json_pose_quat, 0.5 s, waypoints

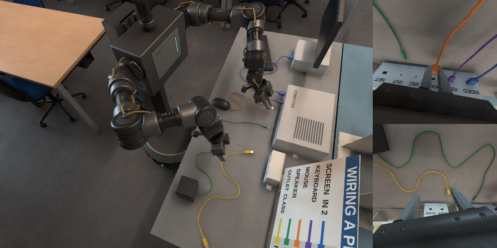R 585 -286 992, 23 12 -97, -47 88 0, 75. L 661 87 905, 50 0 -87, -1 100 0, 15. Base. Camera 735 -666 1868, -34 40 -85, 85 52 -10
{"right": {"position": [0.585, -0.286, 0.992], "rotation": [0.126, -0.242, 0.962, 0.032], "gripper": 0.075}, "left": {"position": [0.661, 0.087, 0.905], "rotation": [0.257, -0.005, 0.966, 0.001], "gripper": 0.015}, "base": [0.000, 0.000, 0.000]}

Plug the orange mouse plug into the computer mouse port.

{"right": {"position": [0.585, -0.285, 0.993], "gripper": 0.074}, "left": {"position": [0.680, 0.080, 0.901], "rotation": [0.257, -0.078, 0.963, 0.022], "gripper": 0.000}}
